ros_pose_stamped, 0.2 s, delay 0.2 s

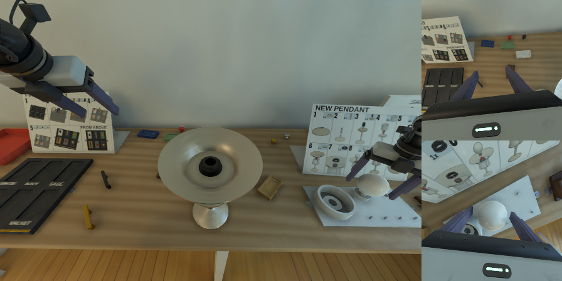R 477 -572 70, 0 0 -100, -61 -79 0, 110. L 533 311 342, 57 6 -82, 10 -100 0, 79. Base. Head 0 39. Camera 156 0 541, 78 0 -63, 0 -100 0
right_pose: {position: {x: 0.4769, y: -0.5721, z: 0.0704}, orientation: {x: 0.946, y: -0.324, z: 0.000, w: 0.002}}
right_gripper: {position: 0.1097}
left_pose: {position: {x: 0.5330, y: 0.3112, z: 0.3416}, orientation: {x: -0.952, y: -0.046, z: -0.302, w: 0.014}}
left_gripper: {position: 0.0792}
base: {forward: 0.0000, left: 0.0000, turn_left: 0.000}
head: {pan: 0.000, tilt: 0.681}

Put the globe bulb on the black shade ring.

right_pose: {position: {x: 0.4770, y: -0.5731, z: 0.0713}, orientation: {x: 0.946, y: -0.324, z: -0.001, w: 0.000}}
right_gripper: {position: 0.0737}
left_pose: {position: {x: 0.5332, y: 0.3111, z: 0.3415}, orientation: {x: -0.952, y: -0.046, z: -0.302, w: 0.014}}
base: {forward: 0.0001, left: 0.0001, turn_left: 0.000}
